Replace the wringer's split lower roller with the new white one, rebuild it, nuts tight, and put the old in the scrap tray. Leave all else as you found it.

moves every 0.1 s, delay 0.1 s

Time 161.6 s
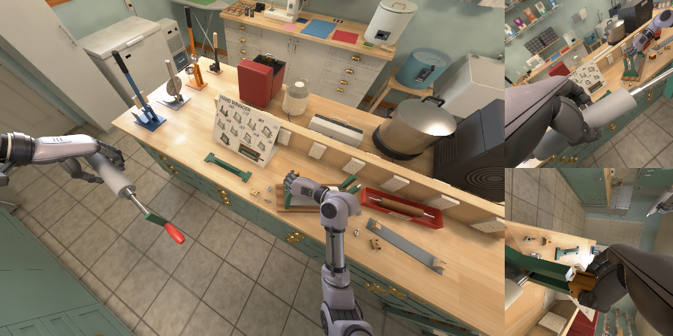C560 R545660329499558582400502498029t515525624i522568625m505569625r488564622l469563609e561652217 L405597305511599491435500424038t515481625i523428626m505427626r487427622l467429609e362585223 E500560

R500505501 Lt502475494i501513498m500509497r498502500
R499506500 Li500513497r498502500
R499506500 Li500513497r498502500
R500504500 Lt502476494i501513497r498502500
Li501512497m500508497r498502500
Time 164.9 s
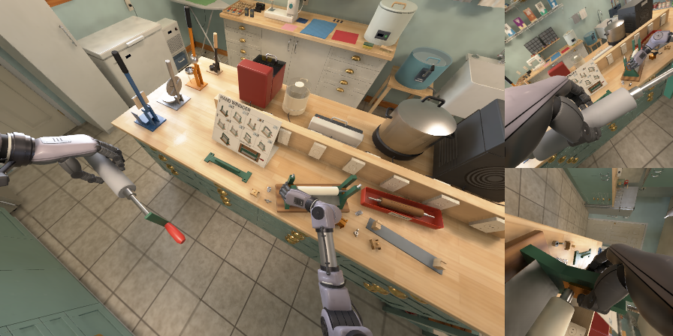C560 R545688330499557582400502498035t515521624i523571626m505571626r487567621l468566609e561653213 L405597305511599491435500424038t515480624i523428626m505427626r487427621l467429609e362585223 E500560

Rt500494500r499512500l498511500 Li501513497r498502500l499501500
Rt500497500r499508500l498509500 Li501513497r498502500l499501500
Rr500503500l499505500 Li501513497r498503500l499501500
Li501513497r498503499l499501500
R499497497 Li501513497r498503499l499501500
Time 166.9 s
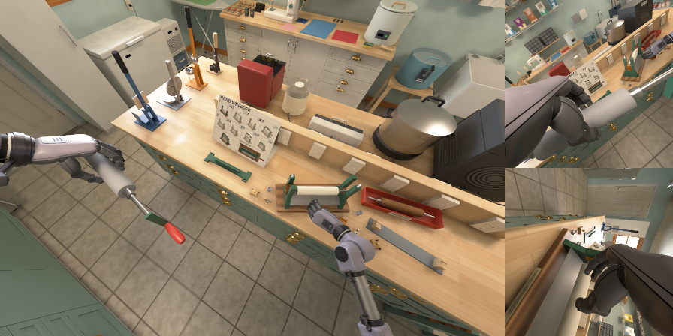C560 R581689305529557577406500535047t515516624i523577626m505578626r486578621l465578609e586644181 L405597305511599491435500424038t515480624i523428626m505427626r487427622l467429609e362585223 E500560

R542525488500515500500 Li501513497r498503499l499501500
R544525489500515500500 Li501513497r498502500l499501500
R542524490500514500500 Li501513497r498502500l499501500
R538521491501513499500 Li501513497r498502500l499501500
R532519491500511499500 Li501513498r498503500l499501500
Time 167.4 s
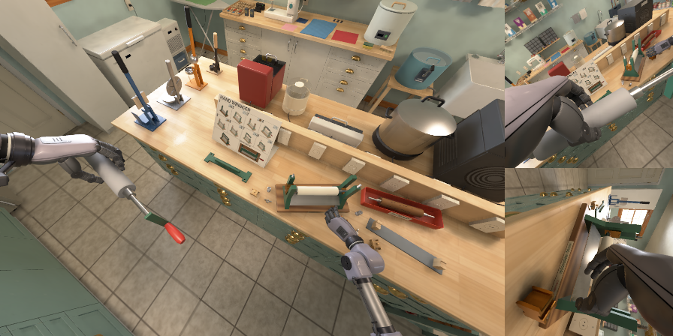C560 R604701298547557567418499557047t515516624i523577626m505578626r486578621l465578609e592641179 L405597305511599491435500424038t515480624i523428626m505427626r487427622l467429609e362585223 E500560

R523515493500508500500 Li501513498r498503500l499501500
R516510497500506500500 Li501513497r498503499l499501500
Lt502475494i501513497m500508498r498503499l499501500
Lt501476494i501513497r498503499l499501500
Li501512497r498502500l499501500
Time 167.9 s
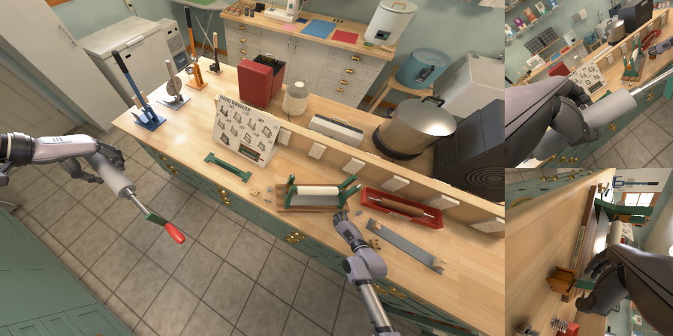C560 R611705296552558563423499564047t515516624i523577626m505578626r486578621l465578609e591641180 L405597305511599491435500424038t515481625i523428626m505427626r487427621l467429609e362585223 E500560

Lt501477494i501512497r498502500l499501500
R500504501 Lt502477495i501512498r498502500l499501500
R501513501500499499500 Li501512498r498502500l499501500
R501519501 Li501512498r498503499l499501500
R501521500 Li501512497r498503499l499501500
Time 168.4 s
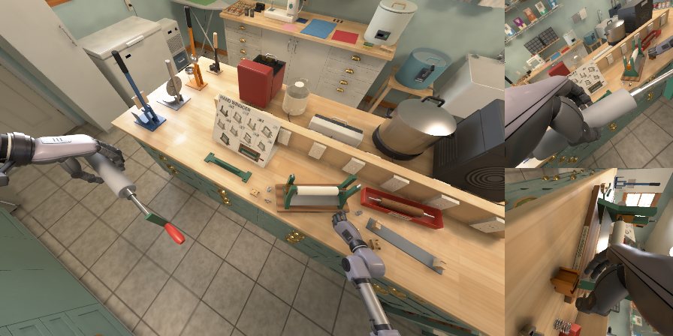C560 R612710296552557563423500563047t515516624i523577626m505578626r486578621l465578609e591642182 L405597305511599491435500424038t515481625i523427626m505427626r487427622l467429609e362585223 E500560

R500519500 Lt502478495i501512497r498502500l499501500
R500516501 Lt502479495i501511497m500507498r498502500l499501500
R500511500 Li501511498r498502500l499501500
R500505500 Li501511498r498502500l499501500
Lt502477495i500512498r498503499l499501500
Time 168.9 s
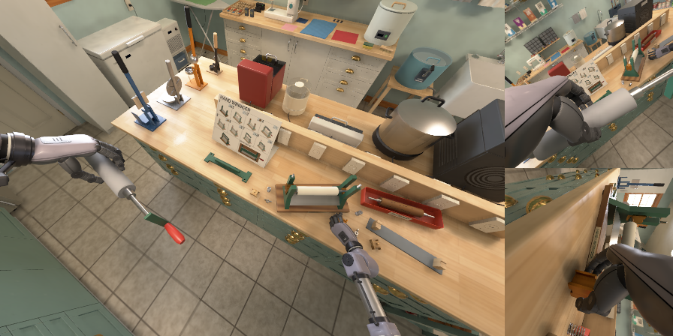C560 R612717296552557563423500564047t515516624i523577626m505578626r486578621l465578609e590643185 L405597305511599491435500424038t515481625i523427626m505427626r487427622l467429609e362585223 E500560

Li500512498m500508498r498503499l499501500
Lt502478495i500512498r498503499l499501500
Rt500504500i500497500m500496500r500497500l501497500 Li501512497r498502500l499501500
Rt500507500i499493500m500493500r501494500l501494500 Lt501479495i501511497r498501500l499501500
Rt500510500i499490500m500490500r501491500l502491500 Lt501480495i501511497m500507497r498501500l499501500
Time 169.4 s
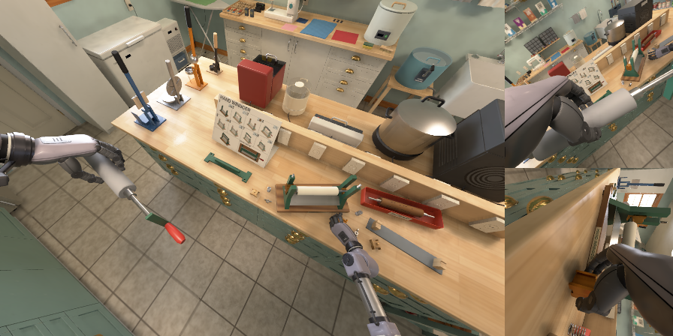C560 R612717296552557563423500563041t515519624i523575626m505574626r487575622l466575609e590643185 L405597305511599491435500424038t515481625i523428626m505427626r487427622l467429609e362585223 E500560

Rt500509500i499494500m500494500l501496500 Li501510498m500507498r498502500l499501500
Rt500503500i499494499m500494499r500495500l501495500 Lt502479495i500511498r498502500l499501500
Ri500497499m500498499r500495500l501494500 Lt502476494i500512497r498502500l499501500
Rt501510497i499494498m500496498r500495500 Li500513497m500508497r498503499l499501500
Rt502519495i499491498m500496498 Li500513497r498503499l499501500
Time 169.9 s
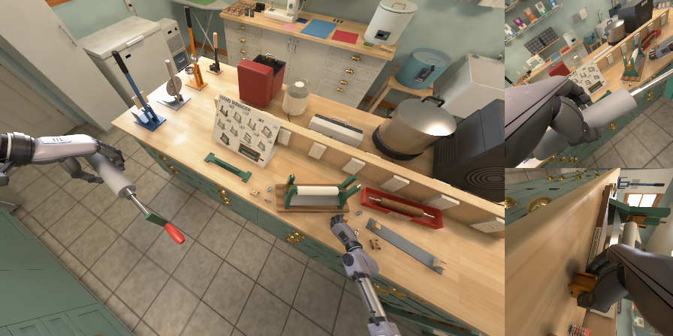C560 R612717296552557563423500563031t515523624i522568625m505569625r488565622l468565609e590643185 L405597305511599491435500424038t515481625i523428626m505427626r487427622l467429609e362585223 E500560

R500498501t502520495 Li500513497r498503499l499501500
R499493501t501519495i499489498m500494499r500498500l500499500 Lt502475494i500513497r498502500l499501500
R499487501i499488497m500493498r500497499l500499500 Li500513497r498502500l499501500
R500481500 Li500513497r498502500l499501500
R502473502500499500500r500496499l500499500 Li500513497r498502500l499501500
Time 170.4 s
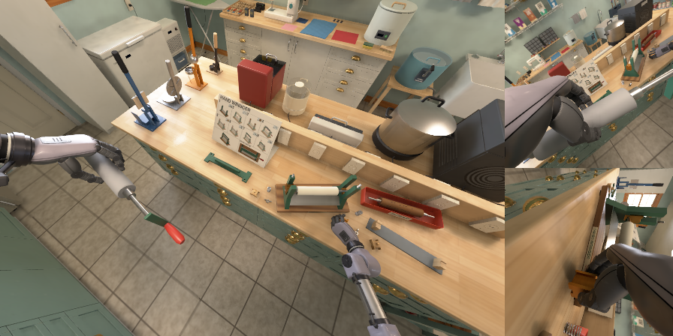C560 R612712296552557563423500563029t515525624i522569626m505569626r488565622l468564609e591642182 L405596305511599491435500424038t515481625i523428626m505427626r487427622l467429609e362585223 E500560

R505466505501496500500 Li500513497m500508498r498503500l499501500
R509460510501493499500 Li500513497r498503500l499501500
R514456515500490499500 Li500513497r498503499l499501500
R516455518500488500500 Li500513497r498503499l499501500
R518453519501486500500 Li500513497r498503499l499501500
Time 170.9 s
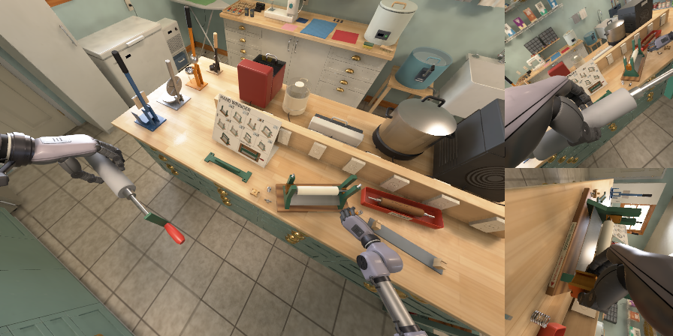C560 R617691302543557570415501552029t515525624i522568625m505569625r488564622l469563609e610630183 L405596305511599491435500424038t515481625i523428626m505427626r487427621l467429609e362585223 E500560

R515460516500488500500 Lt502476494i500513497r498502500l499501500
R511469513500491500500 Li500513497r498502500l499501500
R508477510500493501500 Li500512497r498502500l498501500
R507480509500494500500 Li500512497r498503500l498501500
R508479509500494500500 Li500512497r498503499l498501500
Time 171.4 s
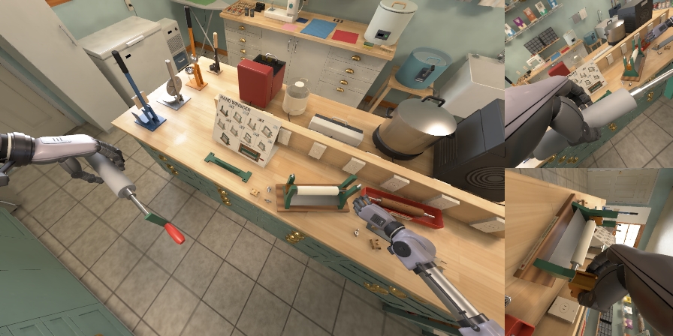C560 R623675309531556577407501537029t515525624i522568625m505569625r488564622l469563609e631607193 L405597305511599491435500424038t515481625i523428626m505427626r487427622l467429609e362585223 E500560

R507479509499493500500 Li500513497r498503499l498501500
R508476510500493500500 Li500513497r498503499l498501500
R507476511500493501500 Lt503475494i500513497r498502500l498501500
R506475512500492501500 Li500513497r498502500l498501500
R501470519500489501500 Li500513497r498502500l498501500
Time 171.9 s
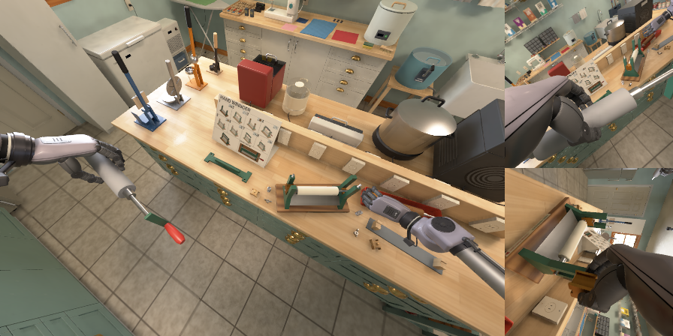C560 R626663314521557580403501525029t515525624i522568625m505569625r488564622l469563609e639589203 L405597305511599491435500424038t515481625i523428626m505427626r487427622l467429609e362585223 E500560

R494465526500486500500 Li500513497r498503500l498501500
R483470530500486500500 Li500513497r498503500l498501500
R476481530500487500500 Li500513497r498503499l498501500
R478500523500491500500 Li500513497r498503499l498501500
R487515513500496500500 Lt502475494i500513497m500509497r498503499
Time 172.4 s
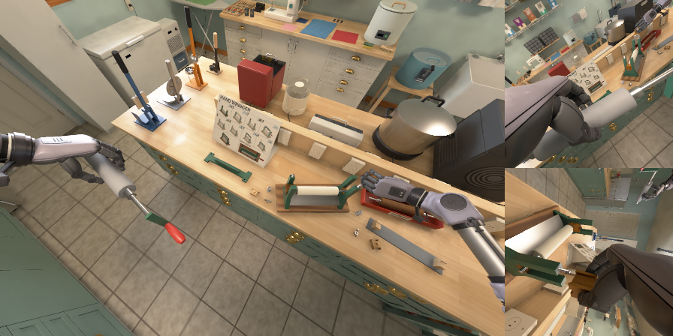C560 R617652328502557582400500502029t515525624i522568625m505569625r488564622l469563609e632606211 L405596305511599491435500424038t515481625i523428626m505428626r487427621l467429609e362585223 E500560

R494522505 Li500513497r498502500l500501500
R498518502501500500500 Li500513497r498502500
R500511500 Li500513497m500508497r498502500
Li500513497r498503499
Li500513497r498503499
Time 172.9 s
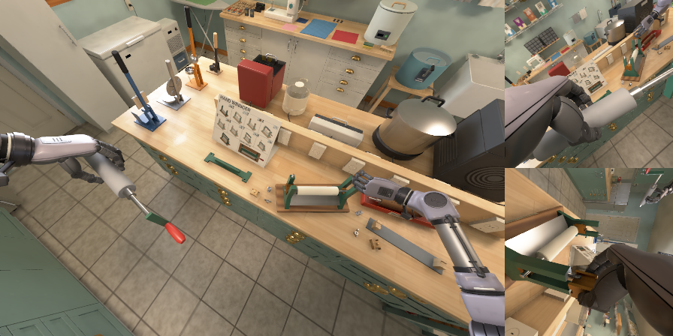C560 R616659329501556583400500501029t515525624i522568625m505569625r488564622l469563609e627615213 L405597305511599491435500424038t515481625i523428626m505428626r487427622l467430609e362585223 E500560

Li500513497r498503499
Li500513497r498502500l500501500
R499500501499499499500 Li500513497r498502500
R499501501498498498500 Li500513497r498502500
R499502502 Li500513497r498503500
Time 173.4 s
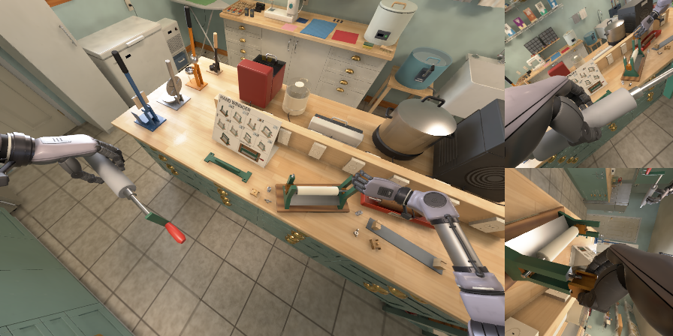C560 R616660329501558582400502499029t515525624i522568625m505569625r488564622l469563609e626615214 L405597305511599491435500424038t515481625i523428626m505428626r487427622l467430609e362585223 E500560

R500503501499499499500 Lt501475493i500513497r498503500
R500505500 Li500513497r498503499
R500505500 Li500513497r498503499
R499505500 Li500513497r498503499
R499505501 Lt502474493i500513497r498502500
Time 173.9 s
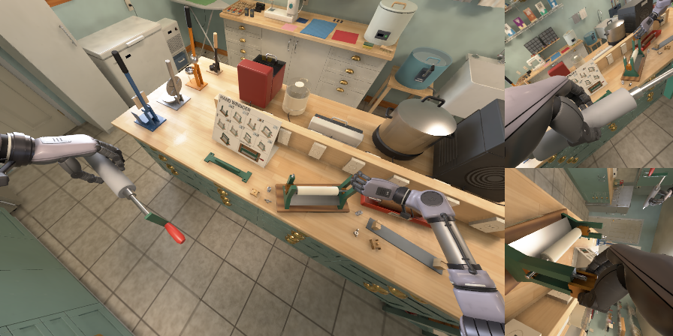C560 R615662329500558581400503498029t515525624i522568625m505569625r488564622l469563609e625617215 L405597305511599491435500424038t515481624i523428626m505428626r487428621l467430609e362585223 E500560

Li500513497r498502500
Li500513497r498502500
Li500513497r498503499
Li500513497r498503499
R500501500 Li500513497r498503499
R500509500 Li500513497r498502500
R500518500 Li500513497r498502500
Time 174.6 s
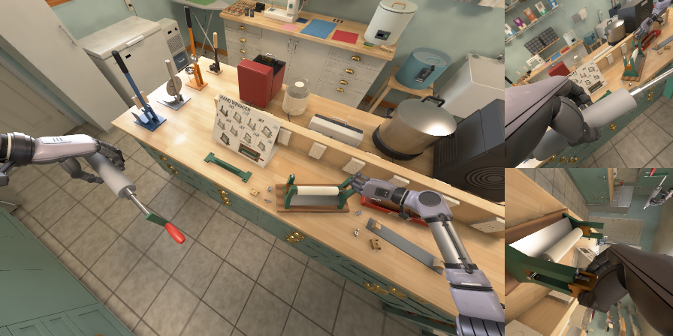C560 R616665329500559581400503499029t515525624i522568625m505569625r488564622l469563609e624619215 L405597305511599491435500424038t515481624i523428626m505428626r487427621l467430609e362585223 E500560

R499524501501500500500 Li500513497r498502500
R500528501i499489497m500494498r500495498 Li500513497r498503500
R500530500 Li500513497r498503500
R500529501500500499500 Li500513497r498503499
R500524500 Li500513497r498503499
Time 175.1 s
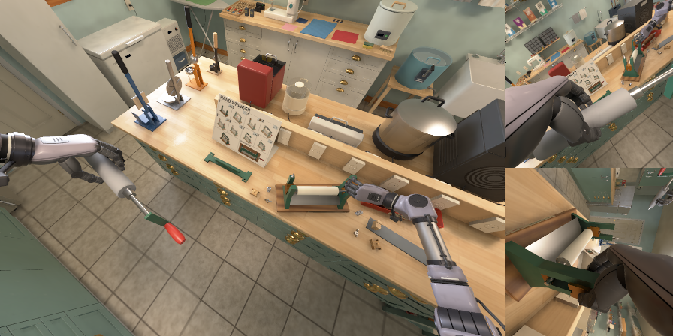C560 R616678329500558582400503498029t516525624i522568625m505569625r488564622l469563609e617626219 L405597305511599491435500424038t515481624i523428626m505428626r487427622l467430609e362585223 E500560

R499519500 Li500513497r498503499
R500513501 Li500513497r498502500
R500509501 Li500513497r498502500
R500507500 Li500513497r498502500
R500506500 Li500513497r498503499
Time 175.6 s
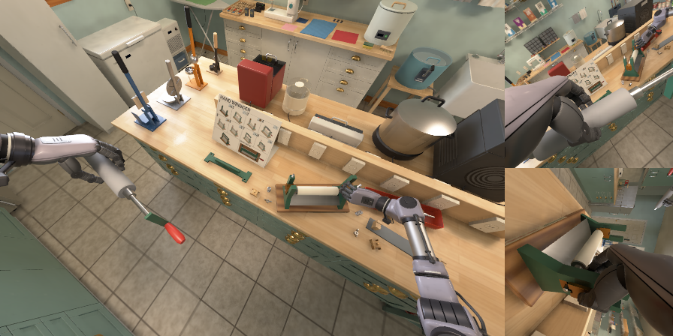C560 R615687329501558582400503498029t516524624i522568625m505568625r488564622l469563609e613629221 L405597305511599491435500424038t515481624i523428626m505427626r487427622l467430609e362585223 E500560

Li500513497r498503499
Li500513497r498503499
Li500513497r498502500
Li500513497r498502500
R500501501t500514496i500492498m500496499r500498499 Li500513497r498502500
Rt500505499i500497500m500499500r500499500 Li500513497r498503500
Rt500499500i500501500m500501500r500501500 Li500513497r498503500
Rl500501500 Li500513497r498503500
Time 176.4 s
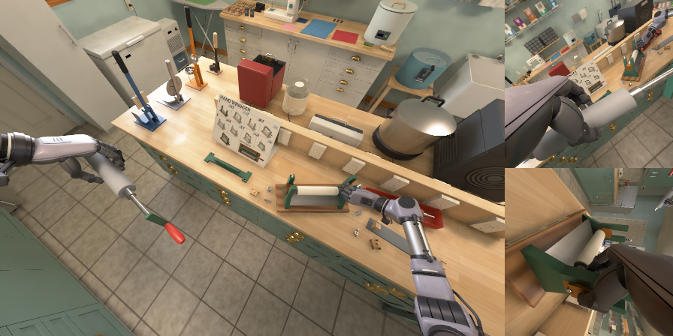C560 R616688329501558582400503498031t516523624i522569626m505569626r488564621l469563609e613629222 L405597305511599491435500424038t515481624i523428626m505428626r487427622l467430609e362585223 E500560

Rt500499500i500501500m500501500r500502500l500502500 Li500513497r498503499
Ri500501500m500501500 Li500513497r498503499
Rt500497500i500503500m500503500r500504500l499504500 Li500513497r498503499
Rt500493500i501507500m500507500r499507500l498508500 Li500513497r498502500
Ri501508500m500507500r499515500l498510500 Li500513497r498502500
Rt500496500i501508500r499511500l498511500 Li500513497r498502500
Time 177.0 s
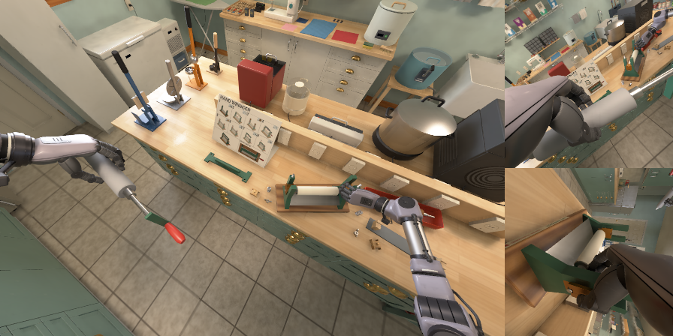C560 R616688329501558582400503499043t516517624i523574625m505576626r487572621l467571610e613629222 L405597305511599491435500424038t515481624i523428626m505427626r487427622l467430609e362585223 E500560

Rr499506500 Li500513497r498503499
Li500513497r498503499
R499500500i500503500r500499500l500501500 L500499501i500513497r498503499
R499496496 L504504505502499501500i500513497r498502500
R500492493 L509511509503498503500i500513497r498502500
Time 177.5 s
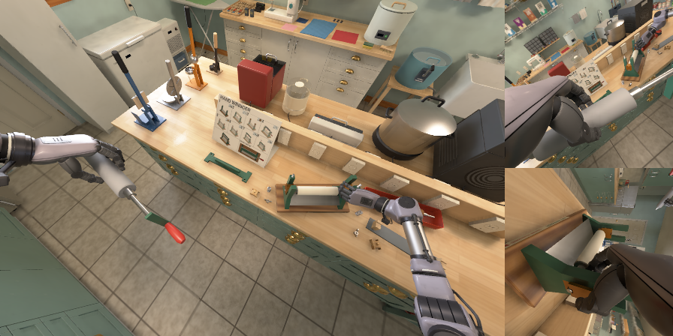C560 R615688329501558582400503499048t515516624i523579625m505578626r486578621l465578610e613629221 L405597306511599491435500424038t515481624i523428626m505428626r487427621l467430609e362587224 E500560

R500489490i500501500 L515520514505496504500i500513497r498502500
R500487490i500498500 L521525519507493504500i500513497r498503500
R500485487i500497500 L526528520507489504500i500513497r498503500l499501500
R501481486 L531527520507486502500i500513497m500508498r498503499l499501500
R500478483 L533525517505484501500i500513497r498503499l499501500
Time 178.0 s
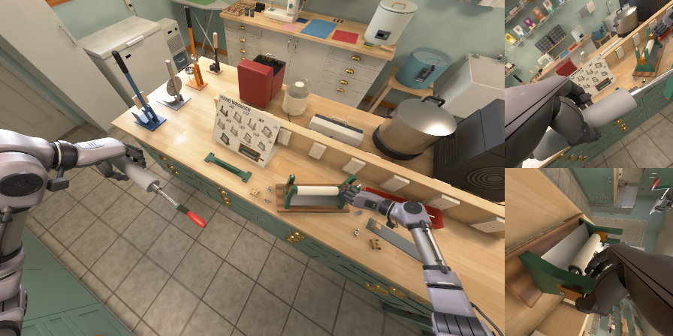C560 R616681323501558581400504499047t515516624i523578625m505578626r486578621l465578610e621623211 L415610315505600502446505416038t515481624i523428626m505428626r487427622l467430609e379616235 E500560

R499476481 L532522514504483500500i500513497r498503499l499501500
R495476480 L531518510502483498500i500513497r498502500l499501500
R489477480500500501500 L529516507500483497500i501513497r498502500l499501500
R480483482501500502500 L527513504498483496500i501513497r498502500l499501500
R473488484501500502500 L526512502496484496500t502475494i501513498r498503500l499501500
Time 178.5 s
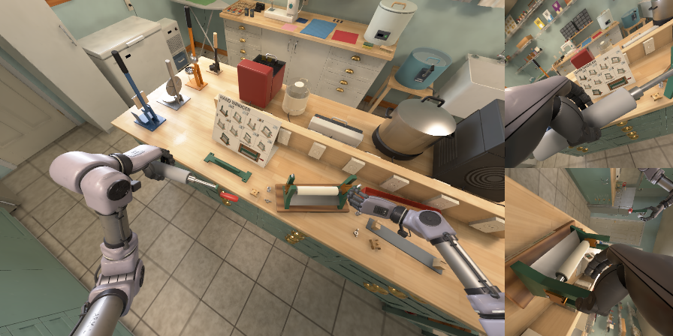C560 R613669313502558581400503500047t515516624i523577625m505578626r486578621l465578610e634603201 L431622321507599508474510404038t515481624i523428626m505427626r487427622l467430609e423640245 E500560

R473491487500500502500 L523510499495485496500i501513498r498503499l499501500
R478492490500500502500 L519506498496488496500i500513497r498503499l499501500
R482494492 L515504498497490497500t502476494i501513497r498503499
R487496494501500501500 L511502499497493498500t502477495i501512497r498502500
R493498497 L505500500498497499500t502478495i501512497m500507498r498502500
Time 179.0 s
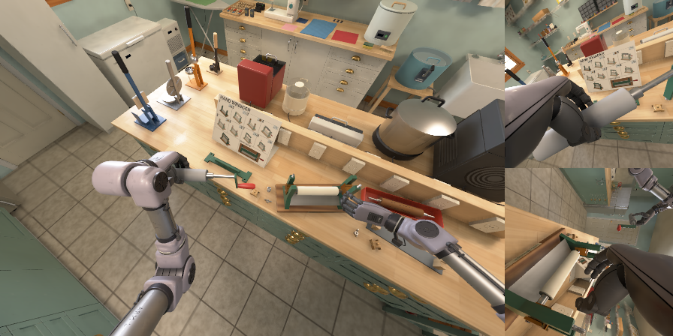C560 R601664307501557582400501500047t515516624i523577625m505578626r486578621l465578610e638593200 L442627320513599503498504400038t515481625i523428626m505428626r487427621l467430609e449642246 E500560

Li501511497r498502500
L500497500i501511497r498502500l499501500
Li501511498r498502500l499501500
Lt502476494i500512497r498503500l499501500
Li500513497r498503499l499501500 B500496500
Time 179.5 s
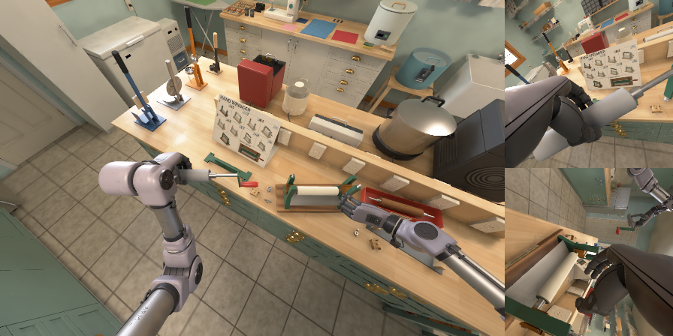C560 R600664306500557582400500500047t515516624i523577625m505578626r486578621l465578610e638593200 L443627320514599502499503400038t515481625i523428626m505427626r487427622l467430609e450642247 E500560

Li500513497r498503499l499501500 B501489500
Li500513497m500508497r498503499l499501500 B502481500
Li500513497r498502500l499501500 B502474500
Li500513497r498502500l499501500 B503466500
Lt502475494i500513497m500508498r498502500l499501500 B504459500
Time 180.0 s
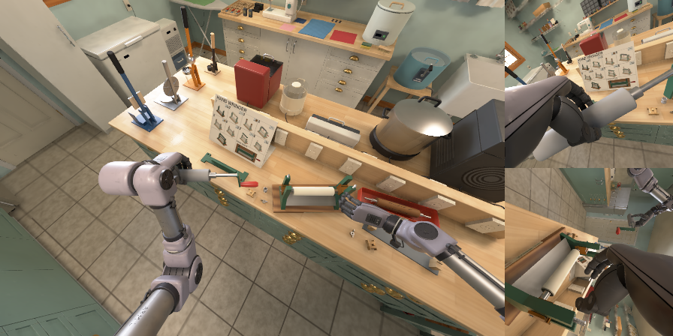C560 R605666305501557582400500501047t515516624i523577625m505578626r486578621l465578610e645595199 L448629319514599502499503400038t515481625i523428626m505428626r487427622l467430609e457644246 E500560

R500500501 Li500513497r498503499l499501500 B504453499
Li500513497r498503499l499501500 B504447499
Li500513498r498503500l499501500 B505442500
Li500513498r498502500l499501500 B506437500
Li500513497r498502500l499501500 B506433500
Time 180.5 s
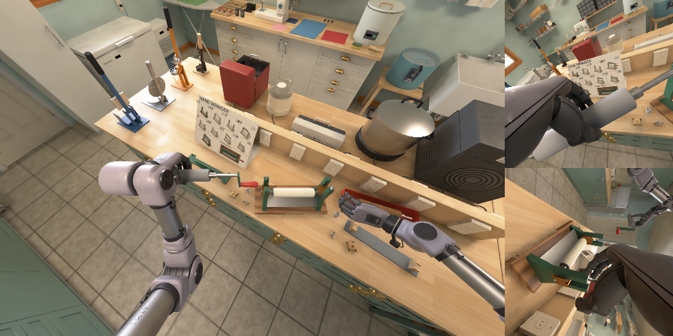C560 R606666307500557582400500500047t515516624i523577625m505578626r486578621l465578610e648595202 L448628320514599503500503400038t515481625i523428626m505428626r487427622l467430609e460643247 E500560

Lt502477495i500512497r498503499l499501500 B506432499
Lt502478495i501512497m500507498r498503499l499501500 B506428499
Li501511497r498502500l499501500 B506428499
Lt502478495i501511498r498502500l499501500 B506426500
Li501511498r498502500l499501500 B506426500
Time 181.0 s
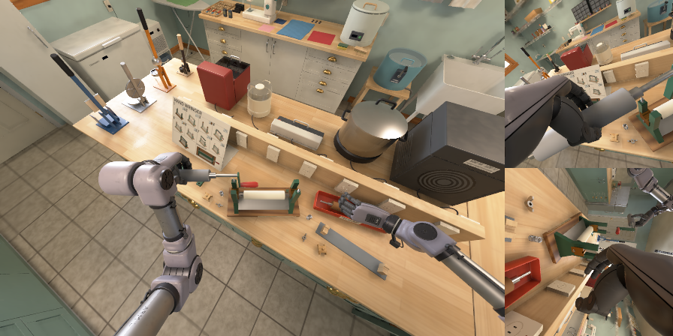C560 R607670308500557582400500500047t515516624i523577625m505578626r486578621l465578610e649599202 L449632320514599503499503400038t515481625i523428626m505428626r487427622l467430609e461648248 E500560

Li500512498r498502499l499501500 B506428500
Li500512498r498502499l499501500 B506430500
Li501512497r498502500l499501500 B506434499
Li501511497r498501500l499501500 B506438499
Lt501479495i501511497r498501500l499501500 B505442500
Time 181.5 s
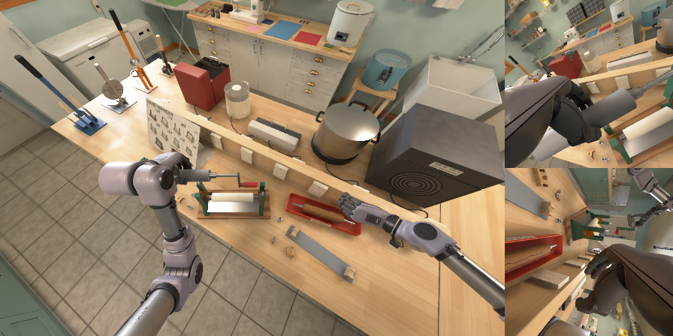C560 R606665303501557582400500501047t515516624i523577625m505578626r486578621l465578610e646594196 L449627317514599502498503400038t515481625i523428626m505428626r487427622l467430609e459643245 E500560

Li501511498r498502500l499501500 B505446500
Lt501478495i500511498r498502500l499501500 B504453500
Lt502477495i500512498r498502500l499501500 B504460500
Li500512497r498503499l499501500 B503467500
Li500512498r498503499l499501500 B502473499
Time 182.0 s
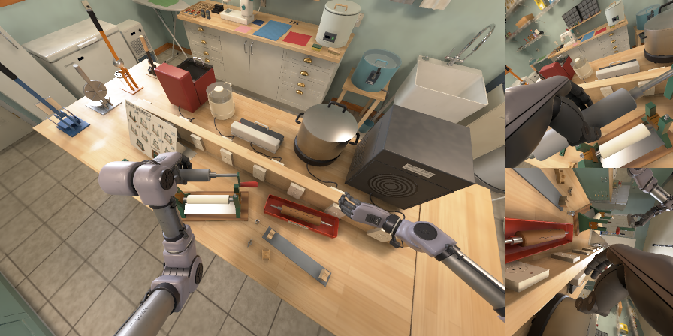C559 R604664307500557582400500500047t515516624i523577625m505578626r486578621l465578610e643593201 L446627320514599502499503400038t515481625i523428626m505428626r487427622l467430609e455642248 E500560

Lt502478495i500512497r498502500l499501500 B501480499
R499500500 Li501511497r498502500l499501500 B501488500
Lt501479495i501511497r498502500l499501500
Li501511498r498502500l499501500
Lt502477495i500512498r498503499l499501500
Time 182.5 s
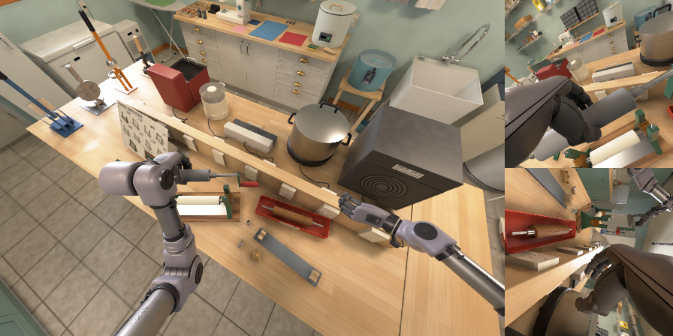C560 R596664309500557582400500500047t515516624i523577625m505578626r486578621l465578610e634593203 L439627321514599503499503400038t515481625i523428626m505428626r487427622l467430609e446642248 E500560

Lt502476494i500512497r498503499l499501500
Lt502477494i500512497r498503499l499501500
Lt502477495i500512498r498502500l499501500
Li500512498r498502500l499501500
Li500512498r498502500l499501500
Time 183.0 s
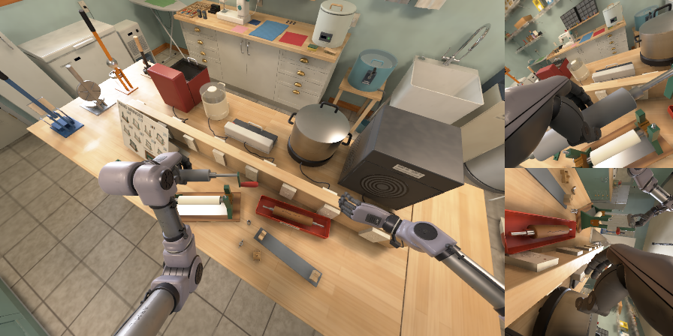C560 R599666305500557582400500500047t515516624i523577625m505578626r486578621l465578610e637594198 L442628318514599502499503400038t515481625i523428626m505427626r487427622l467430609e449643245 E500560

Lt502478495i501512497r498502500l499501500
Lt502479495i501511497r498502500l499501500
Li501511497r498502500l499501500
L499505500i501511498r498502499l499501500
L499517500t501478495i500512498r498503499l499501500
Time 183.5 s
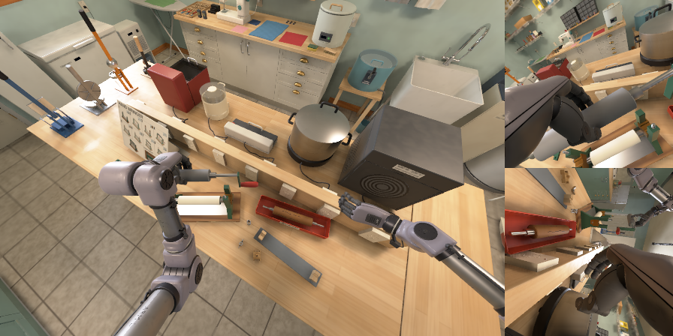C560 R596664309500557582400500500047t515516624i523577625m505578626r486578621l465578610e635593203 L439627321514599503499503400038t515481625i523428626m505427626r487427622l467430609e446643248 E500560

L498532500t501477495i500512498r498503499l499501500
L498542500i500512498r498502500l499501500
L498546500t502478495i500511497r498502500l499501500
L498547500t502479495i501511497r498502500l499501500
L498541500t502480496i501511498r498502500l499501500
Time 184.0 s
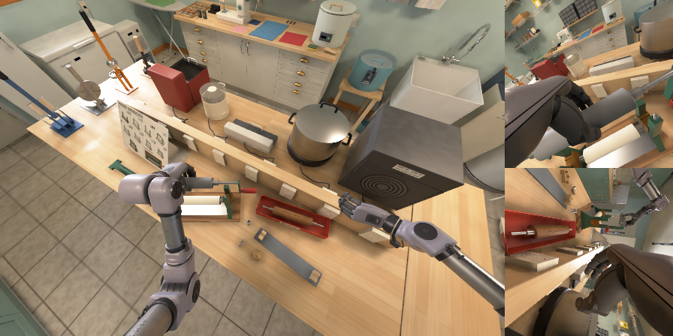C560 R596665309500557582400500500047t515516624i523577625m505578626r486578621l465578610e635593203 L438648321514599502499502400038t515481625i523428626m505427626r487427622l467430609e444649232 E500560

L499534500t502479495i501511498r498502500l499501500
L499528501t502478495i500511498r498502500l499501500
L499527501i500511497r498502500l499501500
L499527500t501479495i501511497r498502499l499501500
L500527500i501511497r498503499l499501500
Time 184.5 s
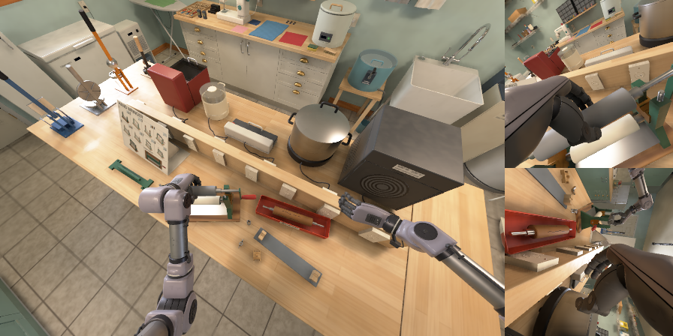C560 R596664309500557582400500500047t515516624i523577625m505578626r486578621l465578610e635593203 L438666322514599502499502400038t515481625i523428626m505427626r487427622l467430609e443652223 E500560

L500524500t501478495i500511498r498503499l499501500
L500521500t502477495i500512498r498502500l499501500
L500512500t502477494i500512497r498502500l499501500
L500504500i500512497r498502500l499501500
Lt502478495i500512498r498502500l499501500
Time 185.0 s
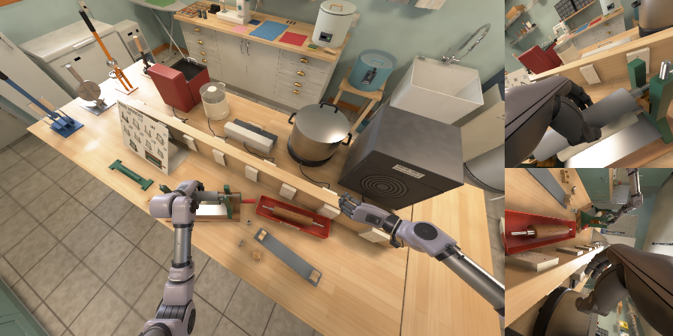C560 R596665309500557582400500500047t515516624i523577625m505578626r486578621l465578610e635593203 L438678321514599502499503400038t515481625i523428626m505427626r487427622l467430609e443652219 E500560

Li500512498r498502500l499501500
Li500512498r498502500l499501500
Lt501478495i500512497r498503499l499501500
L500497501t501479495i501511497r498503499l499501500
L500497502t501480495i501511497r498502500l499501500
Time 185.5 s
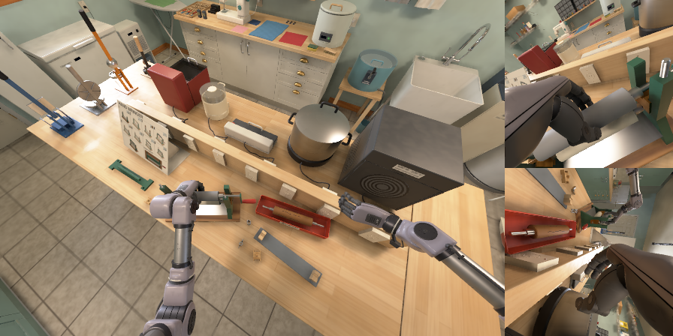C560 R596665309500557582400500500047t515516624i523577625m505578626r486578621l465578610e635593203 L438678321514599503499503400038t515481625i523428626m505427626r487427622l467430609e443652219 E500560

Li501511498r498502500l499501500
L500497501t502478495i500512498r498502500l499501500
Lt502476494i500512497r498503499l499501500
Li500512497r498503499l499501500
L500498500t502477494i500512497r498502500l499501500
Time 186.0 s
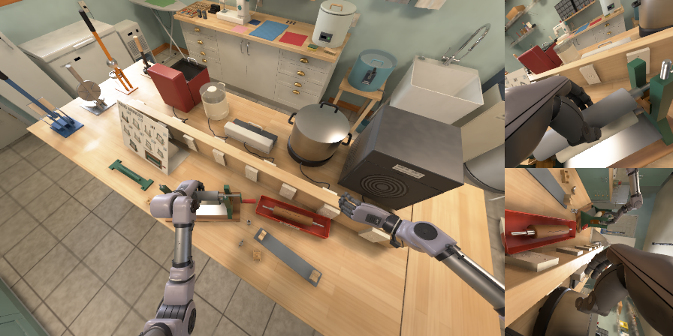C560 R596665309500557582400500500047t515516624i523577625m505578626r486578621l465578610e635593203 L438678322514599503499503400038t515481625i523428626m505428626r487427622l467430609e444652220 E500560

L500501500500499500500i500512497r498502500l499501500
L499503500500499501500i500512497m500508497r498502500l499501500
L499505501t502476494i500512497r498503499l499501500
L499504501i500512497r498503499l499501500
L500504500t502475494i500513497r498503500l499501500
